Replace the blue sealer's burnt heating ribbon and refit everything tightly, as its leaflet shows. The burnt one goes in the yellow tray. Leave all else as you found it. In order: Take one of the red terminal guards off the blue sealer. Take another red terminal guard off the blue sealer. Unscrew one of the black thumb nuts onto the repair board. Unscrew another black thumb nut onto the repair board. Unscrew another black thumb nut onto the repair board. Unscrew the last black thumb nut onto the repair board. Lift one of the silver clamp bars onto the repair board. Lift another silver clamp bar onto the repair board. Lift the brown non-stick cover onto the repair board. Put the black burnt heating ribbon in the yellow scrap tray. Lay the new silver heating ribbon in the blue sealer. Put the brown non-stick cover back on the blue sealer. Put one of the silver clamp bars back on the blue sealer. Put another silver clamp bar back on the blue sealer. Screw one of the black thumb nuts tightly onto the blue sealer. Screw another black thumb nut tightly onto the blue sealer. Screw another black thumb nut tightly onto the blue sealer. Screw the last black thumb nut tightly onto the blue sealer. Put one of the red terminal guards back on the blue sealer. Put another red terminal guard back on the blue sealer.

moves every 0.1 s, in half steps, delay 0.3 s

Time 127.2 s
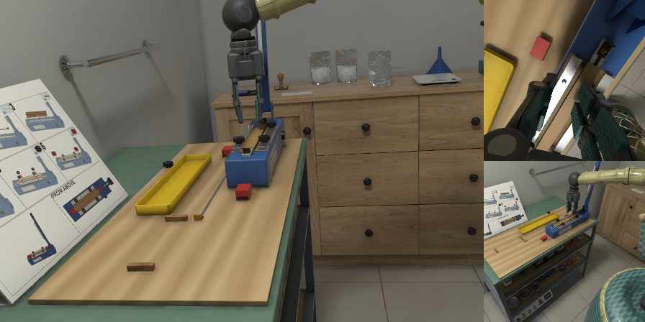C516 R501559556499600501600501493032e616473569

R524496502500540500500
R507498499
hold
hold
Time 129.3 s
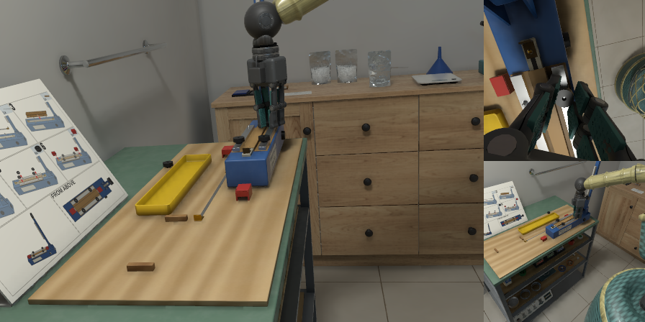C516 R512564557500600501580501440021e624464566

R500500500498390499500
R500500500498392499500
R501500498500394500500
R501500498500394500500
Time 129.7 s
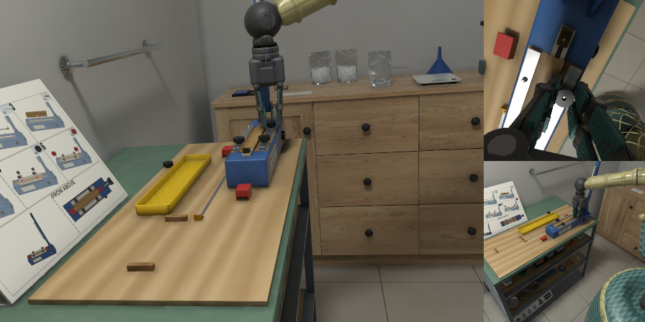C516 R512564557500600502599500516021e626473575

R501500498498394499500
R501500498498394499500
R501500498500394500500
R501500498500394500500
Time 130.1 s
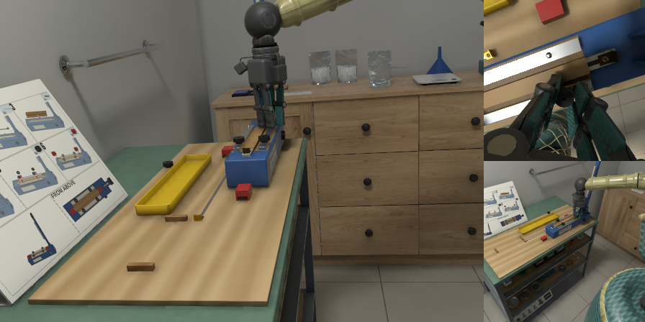C516 R512564557500600501557499582021e627481581

R501500498500394500500
R501500498500396500500
R501500498500398500500
R501500498500398500500
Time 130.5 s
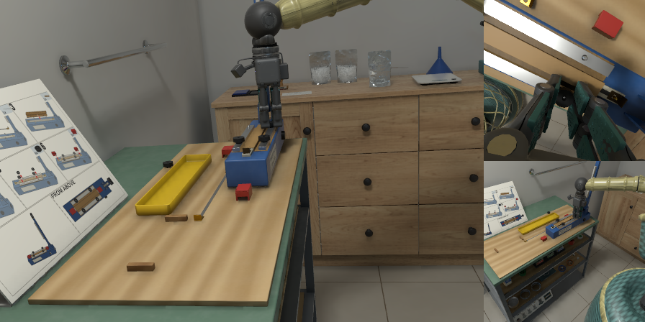C516 R512564557499600501479499598021e628489586

R500500500500398500500
R500500500500398500500
R500500500500398500500
R500500500500400500500
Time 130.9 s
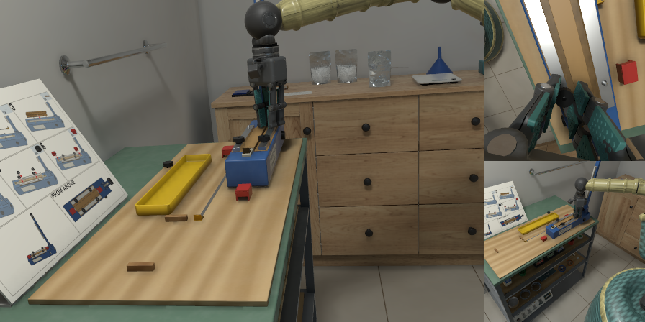C516 R512564557499600501422499562021e628493588

R500500500500398500500
R500500500502398501500
R500500500502398501500
R500500500500398500500
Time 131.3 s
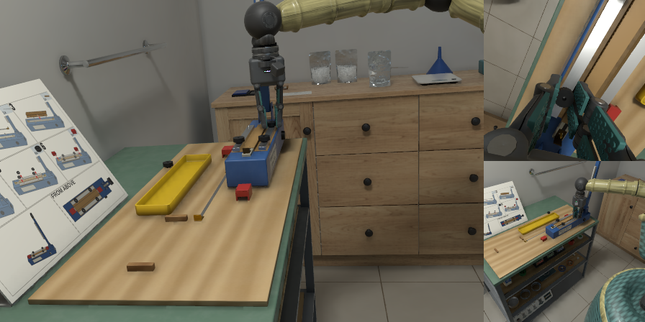C516 R512564557500600500401500489021e627498590

R500500500500400500500
R500500500500400500510
R500500500500424500500
R498500499500464500500
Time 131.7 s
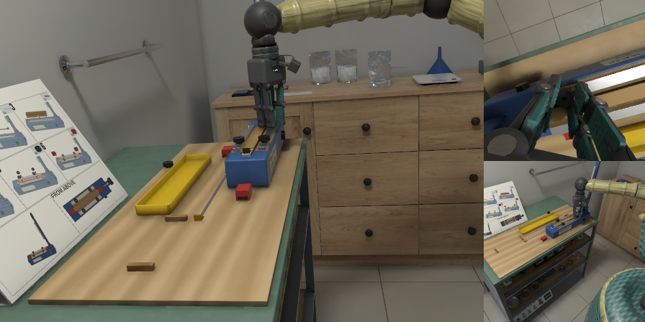C516 R512564557500600501445501417021e627504592

R499500497500516500500
R501498498500566500500
R501498498500594500500
R501498498500602500500
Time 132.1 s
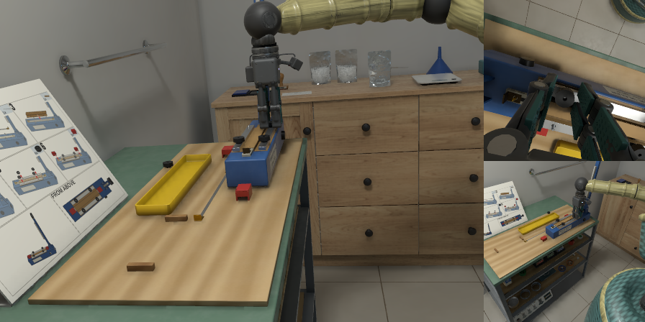C516 R512564557500600501486501401031e626505593

R498498499500602500500e503486495
R500500500500600500500
R500500500500600500500
R499498497500602500500
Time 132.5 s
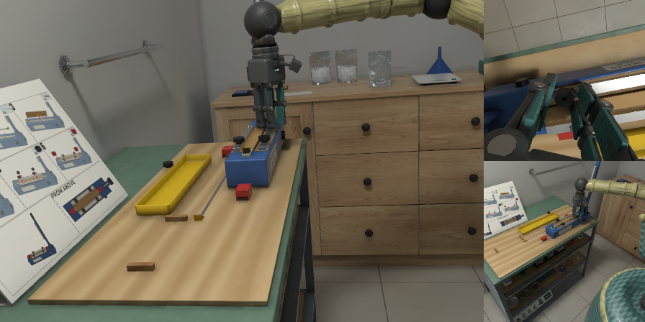C516 R512564557500600500424500435031e627501591

R499498497500602500500
R500498500500602500500
R501498498500602500500
R501498498500600500500
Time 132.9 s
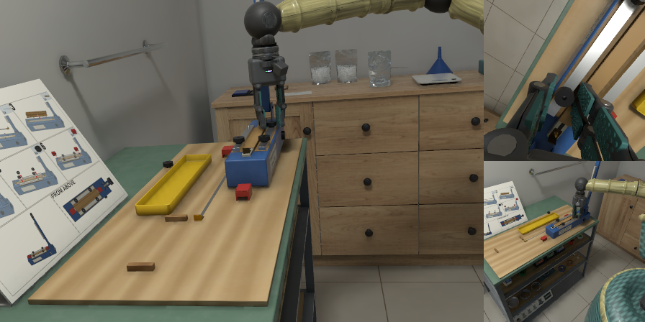C516 R512564557500600500400500497031e627498590

R501500498500602500500
R500500500500602500500e501478489
R500498500500600500500
R500498500500602500500
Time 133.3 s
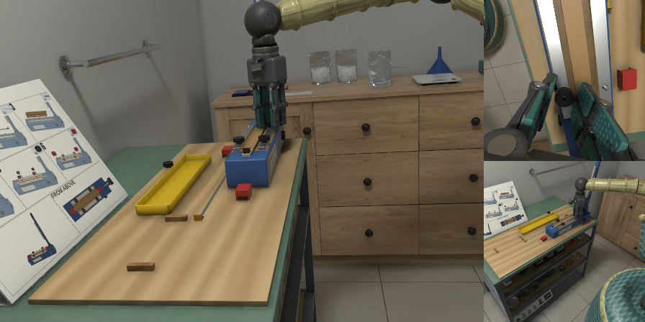C516 R512564557500600500434500575031e628490587

R501498498500604500500
R499500497500606500500
R500498500501606498500
R500498500501606498500
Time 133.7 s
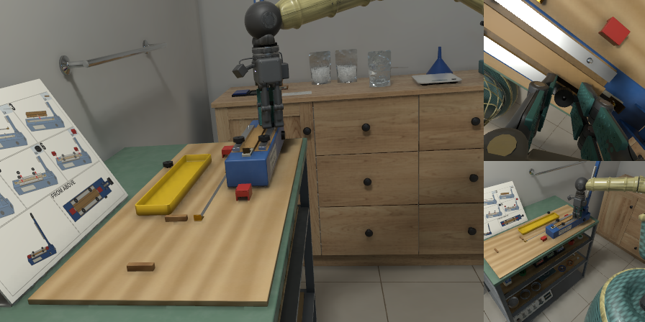C516 R512564557500600500506500600031e628485583

R501498498500604500500
R501498498500604500500
R500500500500608500500
R498498499502610501500e494464469
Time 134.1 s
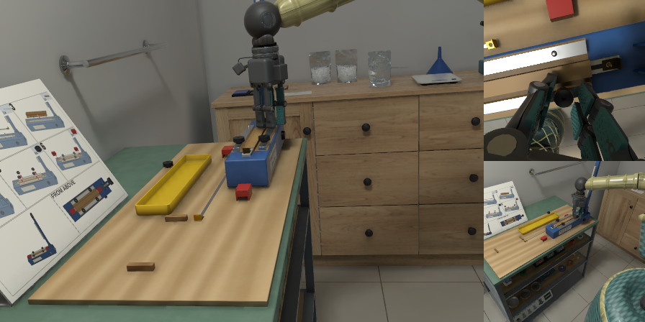C516 R512564557500600501576499565031e627477578

R501498498500610500500
R500498500500606500500
R500500500500592500481
R499498497500556500500
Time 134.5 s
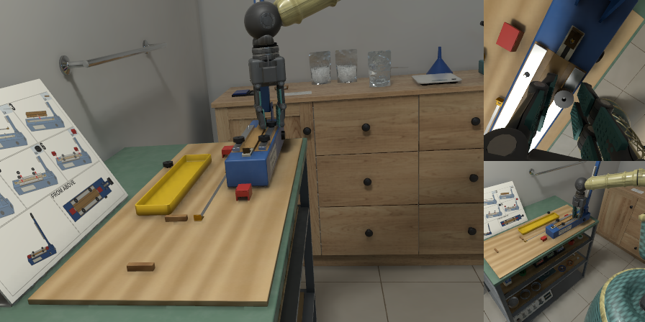C516 R512564557500600501600500498031e626471573

R501498498500510500500
R500498500501458498500
R500498500501416498500
R500498500500396500500
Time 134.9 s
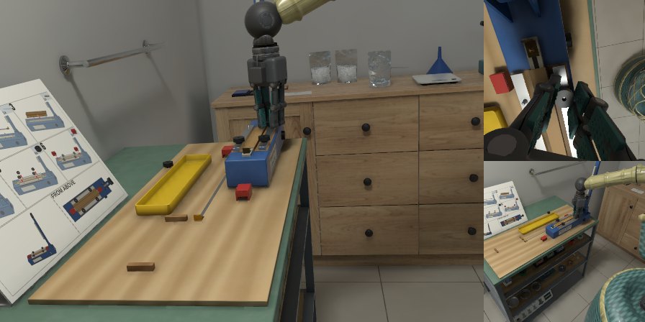C516 R512564557500600500578501438021e625464566

R501498498499390502500
R501498498499390502500
R501498498500392500500
R501498498500394500500
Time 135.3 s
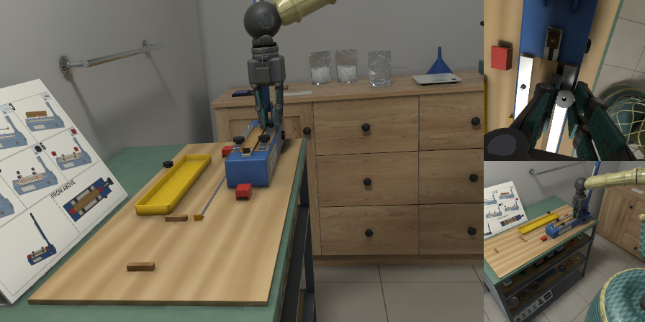C516 R512564557500600501599500486021e625470572

R501498498498394499500
R501498498498394499500
R501498498500396500500
R501498498500394500500
